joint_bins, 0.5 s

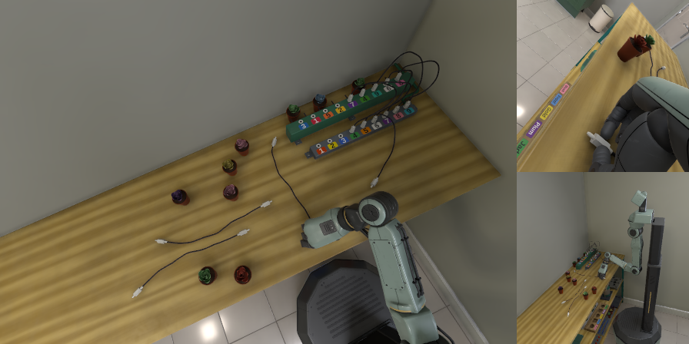R joints 13 -10 120 39 -103 -87, 401 53 1, 14 -2 -99, 12 99 0, 3, tips 22 39 128, 24 70 131, 8 52 90, -14 49 80. Torso joints 691. Base. Camera 347 191 840, 38 -8 -92, -45 -88 -11

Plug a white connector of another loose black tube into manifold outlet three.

128 128 128 128 128 128 0 128 131 128 128 125 127 128 128 127 128 128 126 128 128 128 128
